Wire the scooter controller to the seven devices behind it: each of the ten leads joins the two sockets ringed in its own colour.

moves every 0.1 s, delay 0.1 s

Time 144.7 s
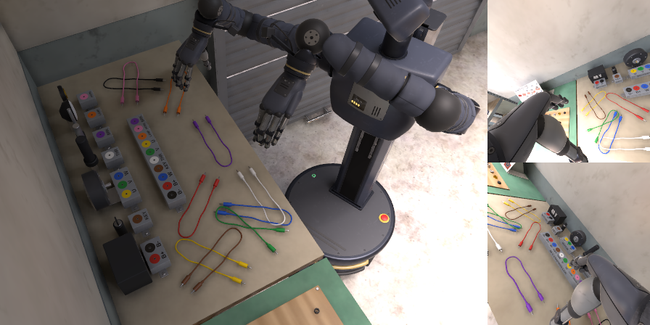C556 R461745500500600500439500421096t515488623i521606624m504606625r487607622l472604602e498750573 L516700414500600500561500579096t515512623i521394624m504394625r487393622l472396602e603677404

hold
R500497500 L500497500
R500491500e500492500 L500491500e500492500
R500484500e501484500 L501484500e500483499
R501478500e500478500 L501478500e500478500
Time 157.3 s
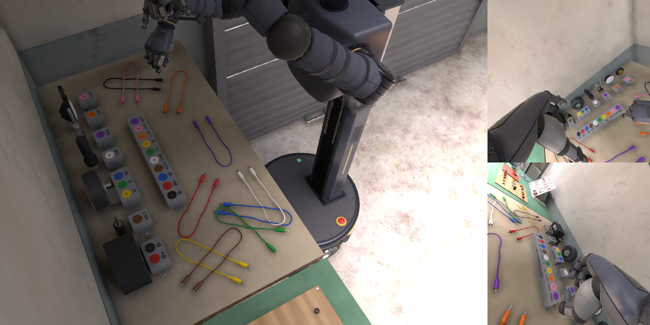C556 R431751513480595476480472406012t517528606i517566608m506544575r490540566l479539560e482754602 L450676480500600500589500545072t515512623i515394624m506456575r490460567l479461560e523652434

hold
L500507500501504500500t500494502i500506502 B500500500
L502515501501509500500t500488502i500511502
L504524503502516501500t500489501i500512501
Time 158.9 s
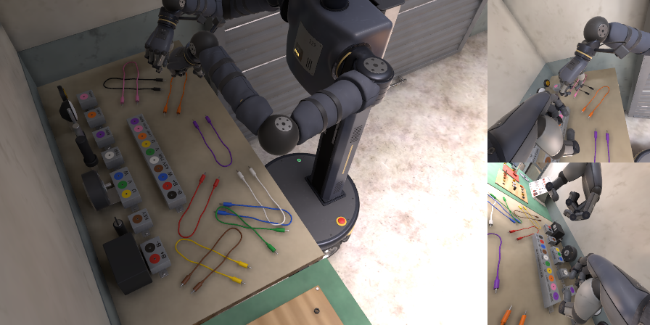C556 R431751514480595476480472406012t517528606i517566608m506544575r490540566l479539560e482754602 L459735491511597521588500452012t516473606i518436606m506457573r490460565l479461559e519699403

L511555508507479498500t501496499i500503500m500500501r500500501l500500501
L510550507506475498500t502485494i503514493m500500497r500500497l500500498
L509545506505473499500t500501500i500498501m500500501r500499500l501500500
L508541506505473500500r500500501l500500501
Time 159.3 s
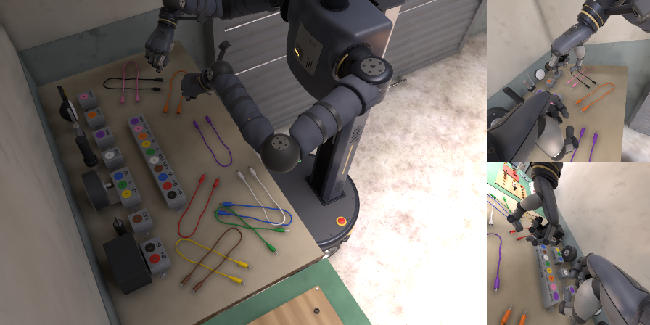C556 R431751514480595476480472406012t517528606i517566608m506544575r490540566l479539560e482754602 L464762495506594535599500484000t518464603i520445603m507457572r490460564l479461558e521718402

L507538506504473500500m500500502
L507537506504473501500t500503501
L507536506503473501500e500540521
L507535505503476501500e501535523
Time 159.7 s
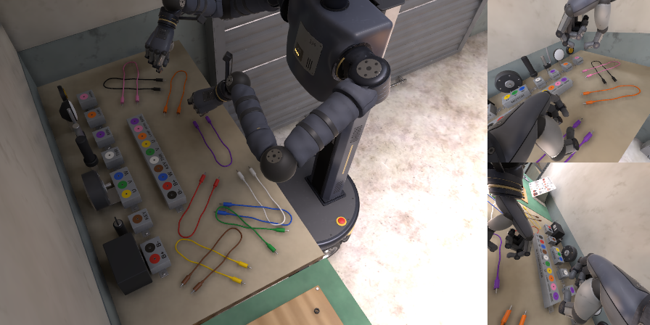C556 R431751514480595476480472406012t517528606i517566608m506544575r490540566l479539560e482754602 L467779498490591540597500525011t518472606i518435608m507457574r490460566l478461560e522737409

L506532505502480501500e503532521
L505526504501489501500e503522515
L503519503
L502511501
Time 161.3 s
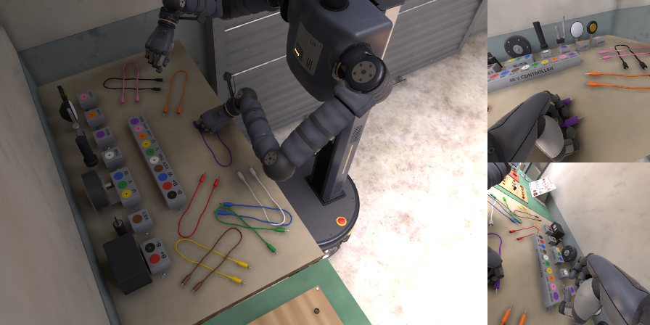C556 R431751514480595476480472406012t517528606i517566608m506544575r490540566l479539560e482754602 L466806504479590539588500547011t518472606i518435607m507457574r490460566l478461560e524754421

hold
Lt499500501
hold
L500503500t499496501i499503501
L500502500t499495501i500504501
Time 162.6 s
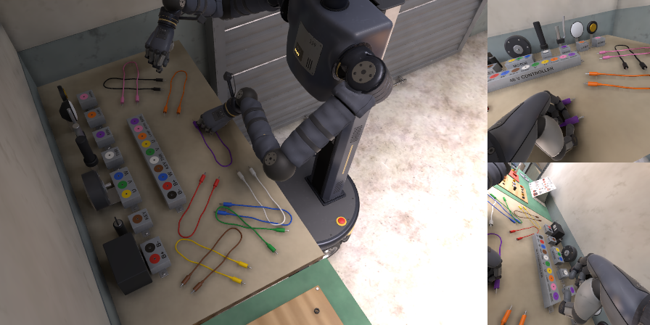C556 R431751514480595476480472406012t517528606i517566608m506544575r490540566l479539560e482754602 L467806504479590539588500548002t518466606i518442608m507457574r490460566l479461559e524754421

Lt500498499i500503499m500500497r500500497l501500497
L500501500t500498499i500503499m500500497r500500497l500500498
Lm500500497r500500497l500500498
L500502500t500497499i501504499m500500497r500500497l500500498
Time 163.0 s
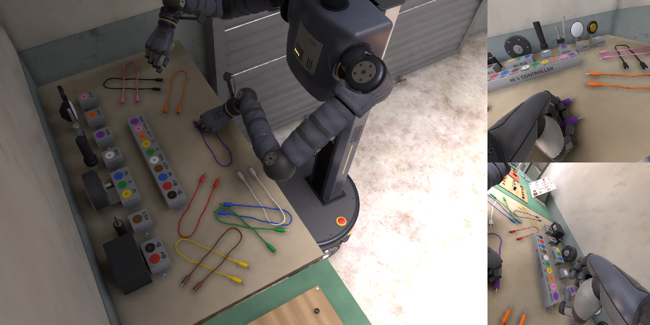C556 R431751514480595476480472406012t517528606i517566608m506544575r490540566l479539560e482754602 L466807504479590539588500548001t518466606i519443607m507457570r490460562l479461556e524754421

Li501505498m500500497r500500497l501499498
Lt500495498m500500497l501499498
Li501506497m500500497r500499498l500499498
Lt500494497i501507497
Lt500493497i501508496m500499498l500499499
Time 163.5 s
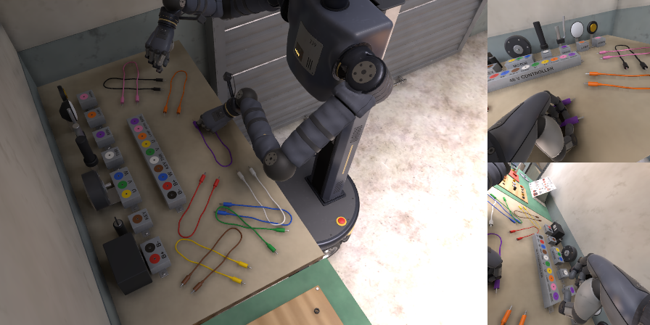C556 R431751514480595476480472406012t517528606i517566608m506544575r490540566l479539560e482754602 L466807504479590539588500548001t518466605i519443607m507457565r490460558l479459552e524754421

Lr499499499l500499499
Lt501493497
L500499500m500499499r500499499
L500497500
L501493499t500494497i501506497r500499499
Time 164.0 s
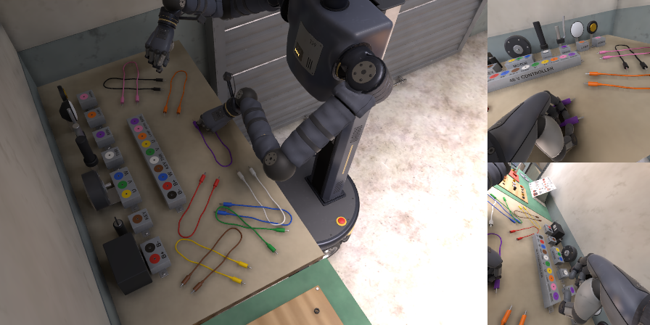C556 R431751514480595476480472406012t517528606i517566608m506544575r490540566l479539560e482754602 L466806504479590539588500548001t518466606i519443607m507455563r490459557l478458551e524754421

L502490495499500500500t500497499i501504499
L503490492t500498499i500503499r499499500
L503499494m500500501
L502509496i501504498
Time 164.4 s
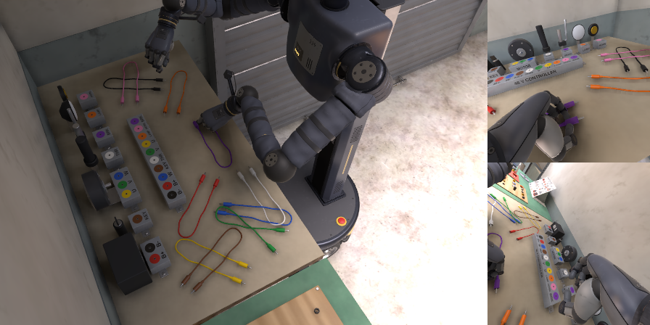C556 R431751514480595476480472406012t517528606i517566608m506544575r490540566l479539560e482754602 L467803501479590538588500548002t518466606i518443608m507455563r490458556l478458551e525753419

L501511499m500501501l500500501
L501508500t500498499i500503498
Lt500499500i500501500m500500499l501500500
Lt500501500i500499500m500499499l500500499
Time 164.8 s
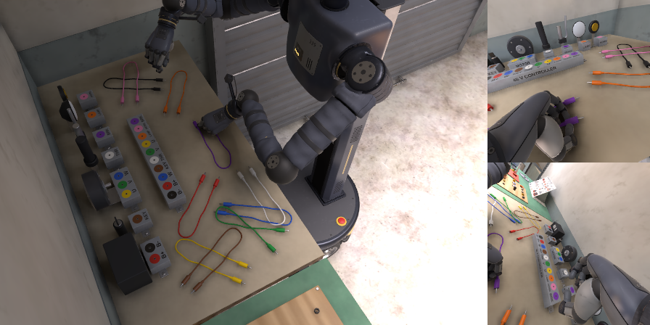C556 R431751514480595476480472406012t517528606i517566608m506544575r490540566l479539560e482754602 L468806501479590538588500547002t518466606i518443608m507456564r489457557l478458552e526754419

Lt500502500i500498500
Lt500504501i499497500
Lt500505501i499495500
L500501500t500507501i499492500m500501505r500500503l500500501
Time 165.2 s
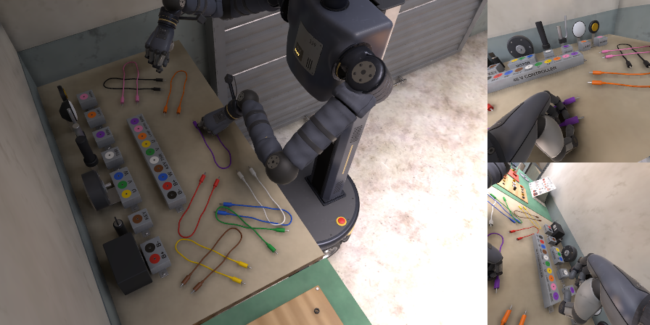C556 R431751514480595476480472406012t517528606i517566608m506544575r490540566l479539560e482754602 L468806501479590538588500548007t518469606i518440608m507455563r489457557l478458551e526754419

Lt499507501i499492500m500501506r500500504l501502505
Lt499505500i499494500m500500506r500501504l501501504
L500501500t499504500m500500506r501503504l501503504
Lt499500500i500501500m500501506r501502506l501501505
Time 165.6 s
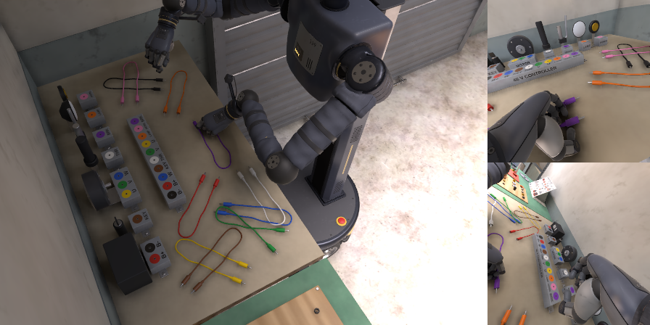C556 R431751514480595476480472406012t517528606i517566608m506544575r490540566l479539560e482754602 L468806501479590538588500548016t518474606i517432607m507455570r490459561l478460556e526754419

Lt500495500i501505499m500501502r500501503l501500502
Lt500491498i501508497m500500497r500499498l501499499
Li501508497m500500497r500500497
Lt500494498m500500497r500500497l501500498
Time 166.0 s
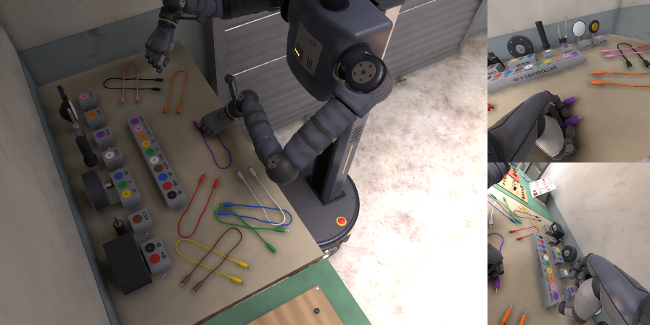C556 R431751514480595476480472406012t517528606i517566608m506544575r490540566l479539560e482754602 L468807501479590538588500548004t518467604i518439605m507456570r490459563l479460557e526754419

Lt500505502i499495503m500501503r500500502l500500502
Li499493504r500500502l500500502
Lt499507503i499494503
Lt499505502m499499502r500500502l500500502
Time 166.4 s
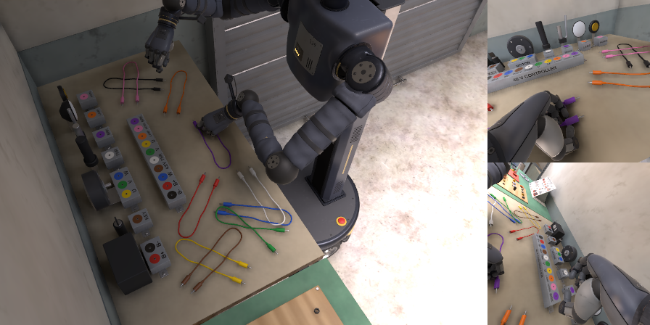C556 R431751514480595476480472406012t517528606i517566608m506544575r490540566l479539560e482754602 L468806501479590538588500548009t518471606i518436607m507457573r490460564l479461558e526754419

Li499498501
L500500500
L502493498e497494497
L503485495e497490493
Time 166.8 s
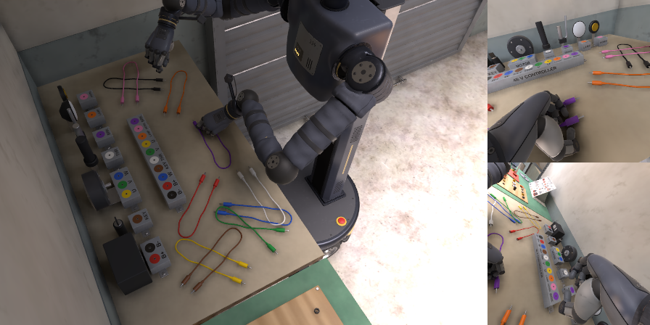C556 R431751514480595476480472406012t517528606i517566608m506544575r490540566l479539560e482754602 L468806501479590538588500548014t517474607i517433608m506456574r490460566l479461560e526754419

L503480494t500498500i500501500e498490492
L503480494i500501499
L503480494t500498499
L503482495
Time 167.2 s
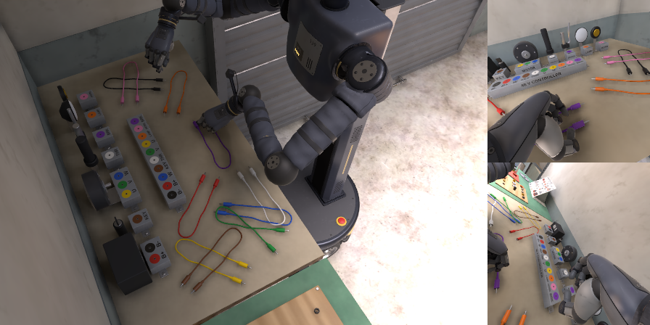C556 R431751514480595476480472406012t517528606i517566608m506544575r490540566l479539560e482754602 L469796498479590538588500548012t517472607i517434608m506456574r490460566l479461560e525749415

L502489496
hold
hold
hold
L498506504
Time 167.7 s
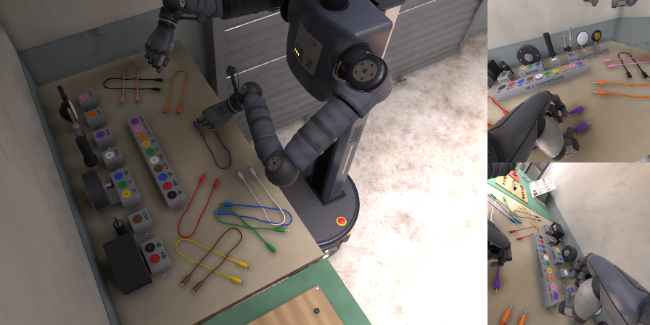C556 R431751514480595476480472406012t517528606i517566608m506544575r490540566l479539560e482754602 L470794497479590538588500548012t517472606i517434608m506456574r490460566l479461560e525748413

L496513507e497505508
L495519508e498507510
L495522508500499500500e500509511
L497521506e502509509
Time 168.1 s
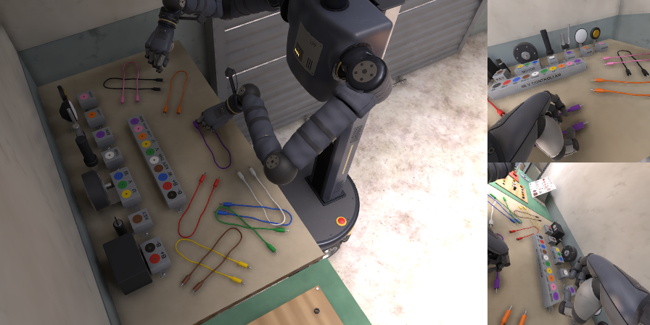C556 R431751514480595476480472406012t517528606i517566608m506544575r490540566l479539560e482754602 L468800500479590538588500548012t517472606i517434608m506456574r490460566l479461560e525751418

L499518502e503508505
L500512500
L501508500
hold
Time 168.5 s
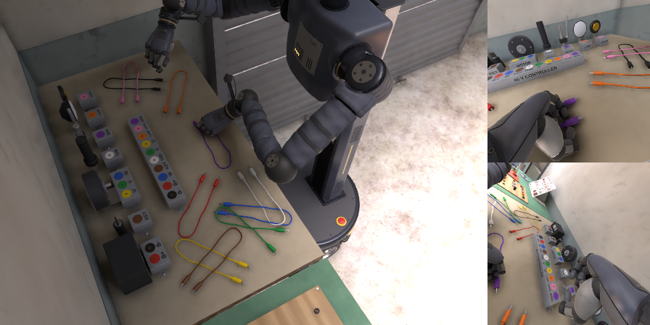C556 R431751514480595476480472406012t517528606i517566608m506544575r490540566l479539560e482754602 L467806501479590538588500548012t517472606i517434608m506456574r490460566l479461560e525754419

L500504500
Lt500500501
Li500501501
hold
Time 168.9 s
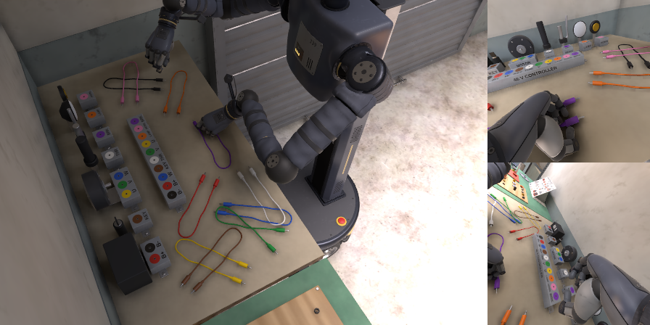C556 R431751514480595476480472406012t517528606i517566608m506544575r490540566l479539560e482754602 L467807501479590538588500548011t518472605i517434607m506456574r490460566l479461560e526754419

hold
L500503500t500500502
L500502500
L500501500
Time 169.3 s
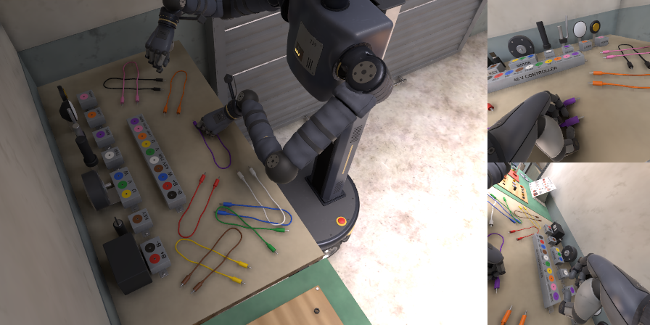C556 R431751514480595476480472406012t517528606i517566608m506544575r490540566l479539560e482754602 L467806501479590538588500548011t518471606i518434608m506456574r490460566l479461560e526754419

L500501500t499500501
hold
L500500500t499501501
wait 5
Lt500501500
hold
hold
hold
hold
L500501500t499501500
hold
hold
Lt499501500
Li500500499
hold
L500501500
hold
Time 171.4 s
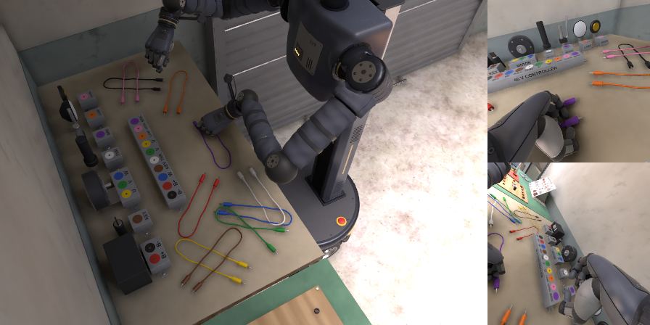C556 R431751514480595476480472406012t517528606i517566608m506544575r490540566l479539560e482754602 L467806501479590538588500548011t518472606i518434607m506456574r490460566l479461560e526754419

hold
L500501500
hold
hold
Lt500501501
hold
hold
hold
hold
hold
hold
hold
hold
Lt500501502
hold
Lt499501501
hold
L500501501
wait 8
L500500500t500501500
hold
hold
hold
hold
hold
L500496500
L501492499
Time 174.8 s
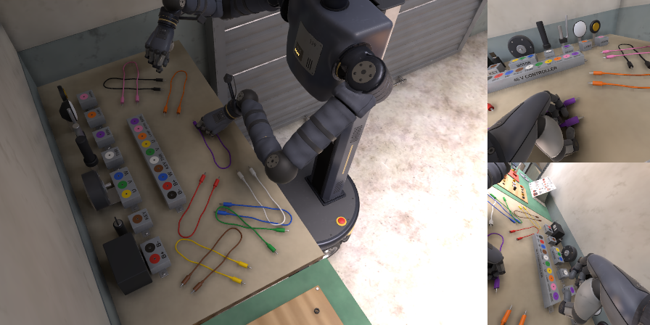C556 R431751514480595476480472406012t517528606i517566608m506544575r490540566l479539560e482754602 L467806501479590538588500548012t517472606i518434607m506456574r490460566l479461560e526754419

L502490495
L503491492t500499500
L503500493501500500500
L501510496
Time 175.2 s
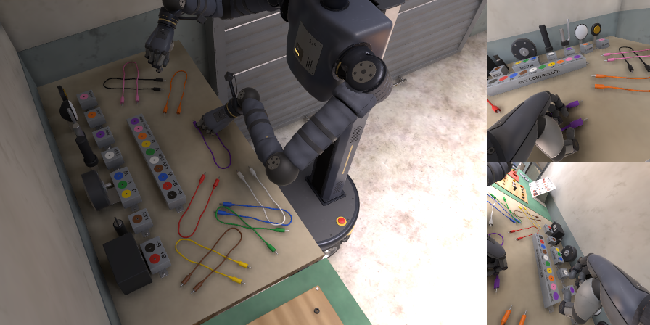C556 R431751514480595476480472406012t517528606i517566608m506544575r490540566l479539560e482754602 L468802499479590538588500548012t517472606i518434607m506456574r490460566l479461560e526752417

L501511499
L500507500
L500504500
hold
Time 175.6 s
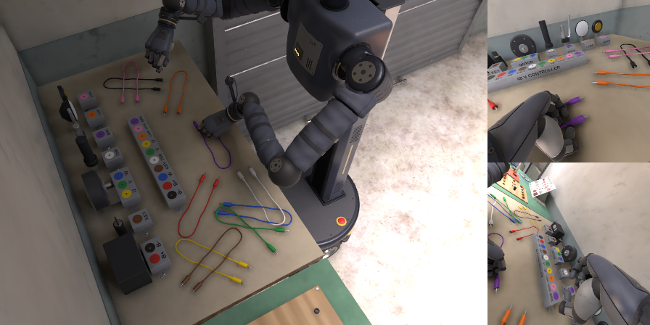C556 R431751514480595476480472406012t517528606i517566608m506544575r490540566l479539560e482754602 L468806498479590539588500548011t517472606i518434607m506456574r490460566l479461560e528754416

hold
hold
Lt500501501
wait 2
L500499500
L501492498t500502501e497493496
L503484495
L503480493t500500499
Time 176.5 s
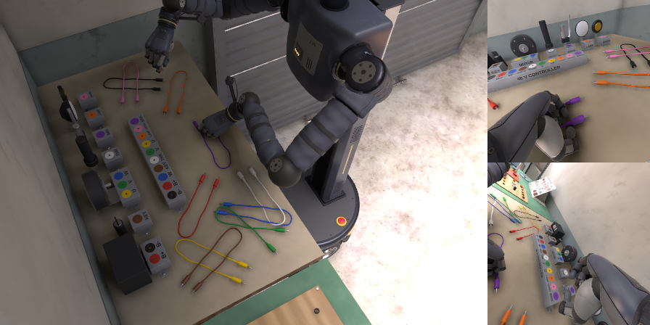C556 R431751514480595476480472406012t517528606i517566608m506544575r490540566l479539560e482754602 L469805498479590539588500548011t518472607i518434607m506456574r490460566l479461560e527753416

L503480494t500499499
L503480494
L503482495e498490493
L502489497
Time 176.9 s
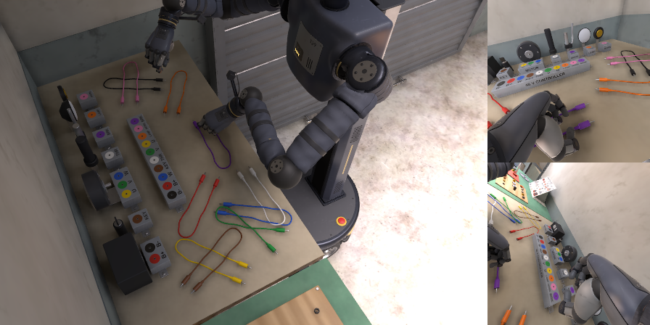C556 R431751514480595476480472406012t517528606i517566608m506544575r490540566l479539560e482754602 L470795495479590539588500548011t518472606i518434607m506456574r490460566l479461560e527748411

hold
hold
L500500500
L500501501
L498506505
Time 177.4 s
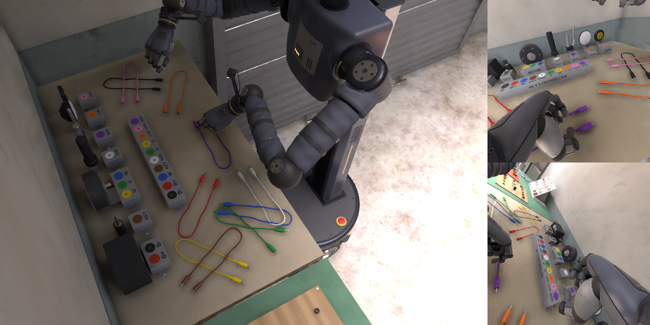C556 R431751514480595476480472406012t517528606i517566608m506544575r490540566l479539560e482754602 L471793494479590539588500548011t518472606i518434607m506456574r490460566l479461560e527748411

L496512509
L494518512
L493521513
L495521510e497507512
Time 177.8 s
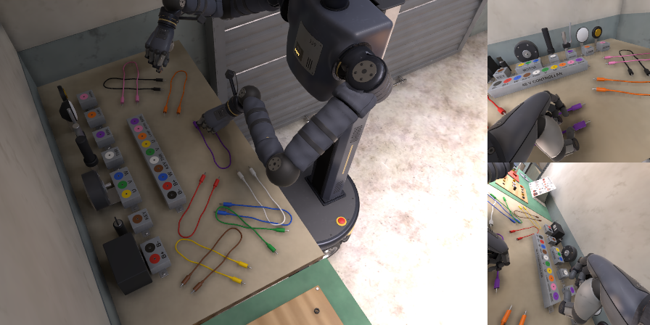C556 R431751514480595476480472406012t517528606i517566608m506544575r490540566l479539560e482754602 L468801499479590539588500548011t518472606i518434607m506456574r490460566l479461560e526752417

L498518505
L499513501
L501508500
L501504499
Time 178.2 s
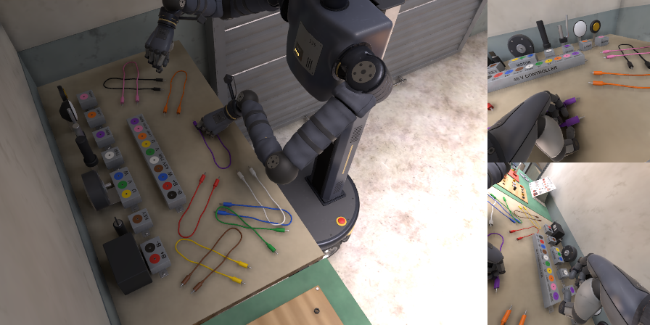C556 R431751514480595476480472406012t517528606i517566608m506544575r490540566l479539560e482754602 L467807501479590539588500548011t518471606i518434607m506456574r490460566l479461560e526754419

Li500500501
L500503499t499501501
hold
Lt499497501i500503501
L500502500t499496501i500504501
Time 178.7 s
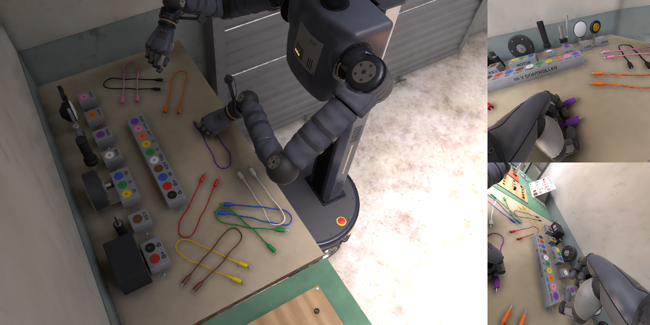C556 R431751514480595476480472406012t517528606i517566608m506544575r490540566l479539560e482754602 L467807501479590539588500548011t518472606i518435607m506456574r490460566l479461560e526754419

Li500505500
L500502500t499497500i500505500
L500501499t499497500i500505500
Li501505500
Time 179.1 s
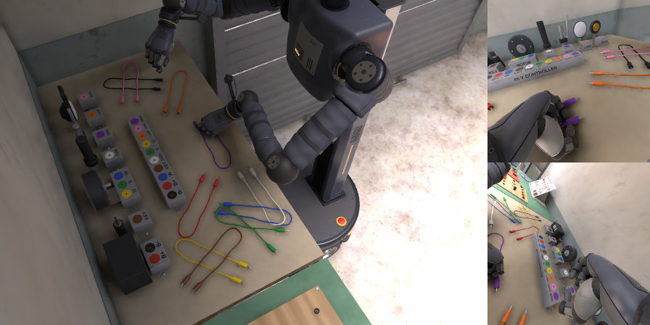C556 R431751514480595476480472406012t517528606i517566608m506544575r490540566l479539560e482754602 L467806501479590539588500548006t518468606i518439608m506456574r490460566l479461560e526754419

Lt500497500i501505500
Lt500500499i500501499
Lt500497498i500503498m500500498r500500498l500500498
L500500500t500494496i501506496m500500497r500500497
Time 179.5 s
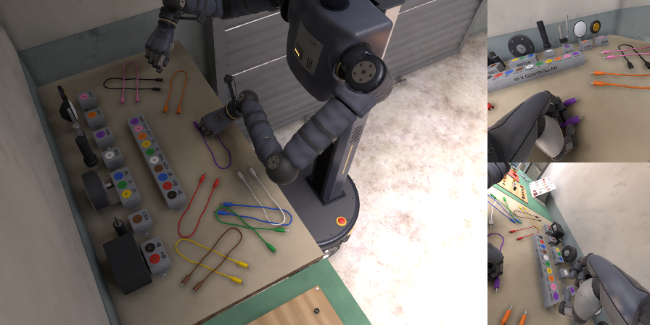C556 R431751514480595476480472406012t517528606i517566608m506544575r490540566l479539560e482754602 L467806501479590539588500548002t518467607i519442608m506456574r490460566l479461560e526754419

L501500500t500493496i501507496m500500497l501500497
Lt500493497i501507497m500500497r500500497
Lt501497500i501504499m500500497r500500497l501499498
Lt500498500m500500497r500500497l500500498
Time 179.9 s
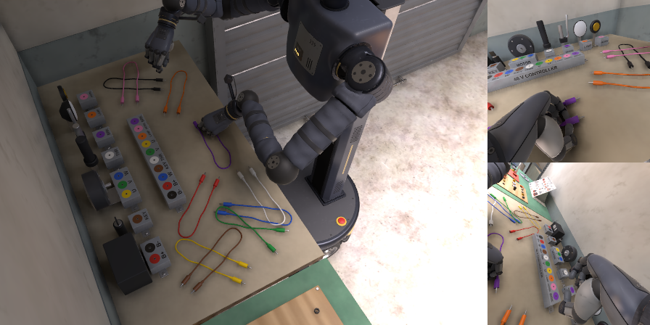C556 R431751514480595476480472406012t517528606i517566608m506544575r490540566l479539560e482754602 L467806501479590539588500548001t518465605i519443607m506456570r490460562l479461556e526754419

Lm500500497r500500497l500500498
Lm500500497l500500498
Lm500500497r499499498l500499498
Rt500497500i500503499 Lt500496498m500499498
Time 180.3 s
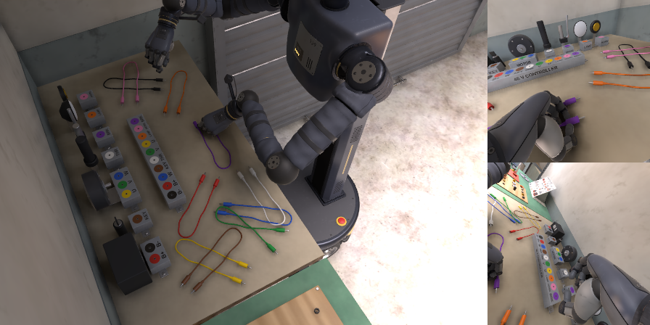C556 R431751514480595476480472406012t517528606i517566608m506544575r490540566l479539560e482754602 L467806501479590539588500548001t518466606i519443608m506456567r491460559l479460554e526754418

R501501501499500500500 L499497500t501493496i501507496l500499499
R502502501498501500500i500502500 L499493500t501492496i501508496m500499498r500499499l500499499
R502503502497502500500 L500484500i501509496
R503505503495502500500 L499474499499501500500r500499499l500499499
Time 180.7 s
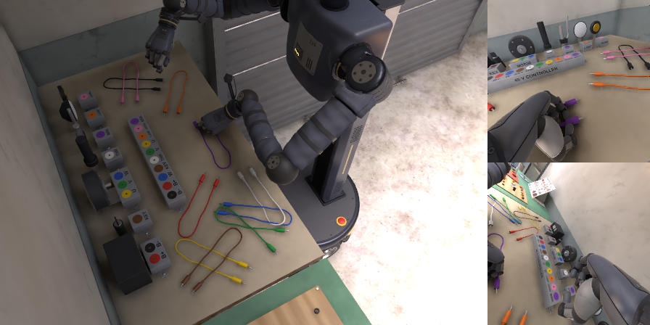C556 R432751514479594474479470407016t517525606i517569608m506544575r490540566l479539560e484755603 L467804501479590538588500548001t518466606i519443608m506455564r490459557l478459552e526753418

R505506503493502500500 L498460499499504501500r500499499e489479492
R506507504493503500500 L498449499499507501500e487471489
R506508504493504500500 L497442499498510502500t501491496i502509495r500499499e488466486
R505508504492504501500 L497439499498514503500t501492496i502508495l500500499e490462484
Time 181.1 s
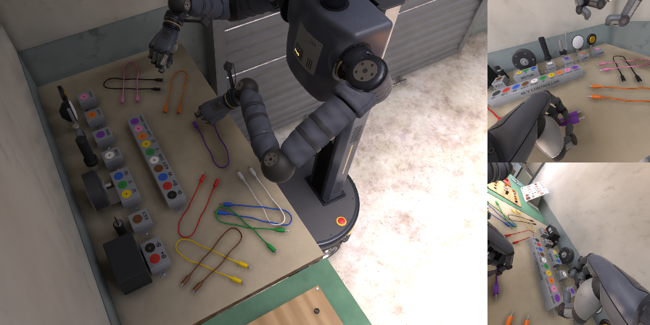C556 R433754515479592467476462410016t517525606i517569608m506544575r490540566l479539560e490759605 L467788500480590538590502543001t518466606i518444608m506455563r490458557l478458552e522745415

R506508504493504501500 L497438499498517504500e493459481
R506509504493505500500 L497439499498519505500e496458483
R507509504494506500500 L497439499498520505500e499457484
R507510505495506500500 L497438499498520505500e502458484
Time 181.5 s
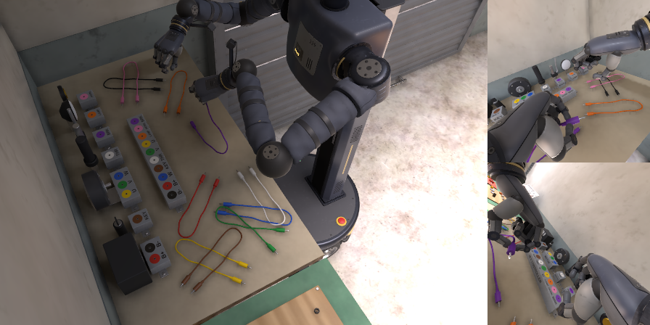C556 R436757517475587458470452417016t517525606i517569608m506544575r490540566l479539560e501765606 L465761500484590540598509520001t518466606i519444608m506455563r490457556l478458551e519727408

R508510506496507499500 L497438499499521506500e505460486
R508511506498508498500 L496439499499522506500
R508511505501507497500 L496439499500521506500t502490495i501510494
R506510505503507497500 L497439499501521506500t502491496i501509495m500500499
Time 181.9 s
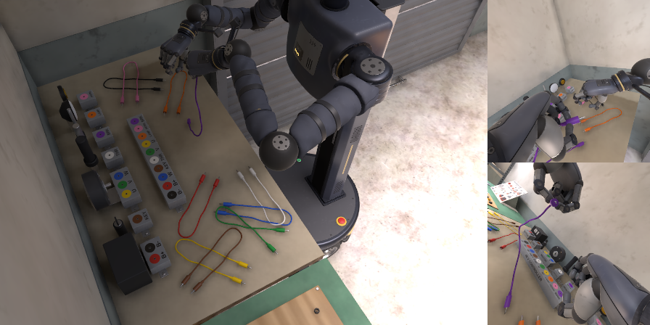C556 R439762519472585456461448424016t517525606i517569608m506544575r490540566l479539560e513770606 L464733500489590541598517487001t518466606i520444608m506455563r490457556l478458551e520709401

R506509504504507496500 L498440499501521506500t501492496i501508496
R506508503505506495500 L501440501501520506500
R505507503505505495500 L508441504501519505500
R504506503505504496500 L516447507502518504500
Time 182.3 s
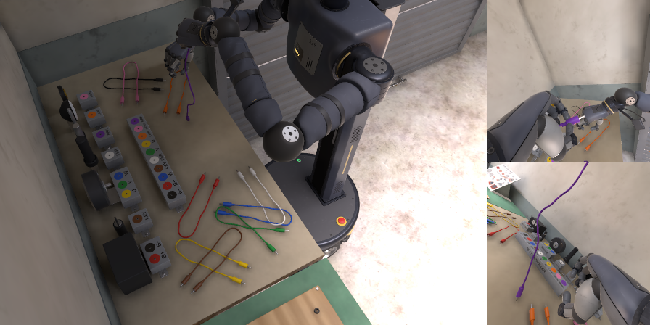C556 R442766521474590465449456426016t517525606i517569608m506544575r490540566l479539560e516771605 L464703500495589545585527455001t518466606i519444608m506455562r490457556l478458551e521696401

R504505503506504496500 L531470513502516504500t501490495i502510494e500494501
R504505503506504495500 L542496518502514504500t501488494i502511493e503503496
R504505502506504494500 L532519515501509502500t502486493i503513492
R503505501506504495500 L512534509501505500500t502484492i503514491
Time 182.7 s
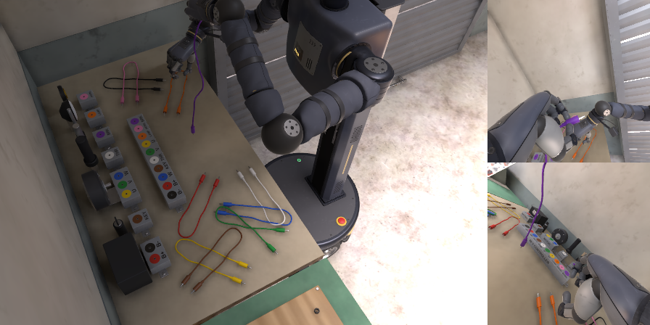C556 R444769523477594473443465426016t517525606i517569608m506544575r490540566l479539560e515771605 L476692505500588548572533439001t518466606i519444608m506455562r490457556l478458551e521695401

R502505502506503495500 L490535503501502500500t502485493
R502505502506503494500 L475529500t501490496i502510495r500499499
R503505502505503494500 L468523499t501492497i502508496
R504505503505503495500 L467519498t501491496i502509495
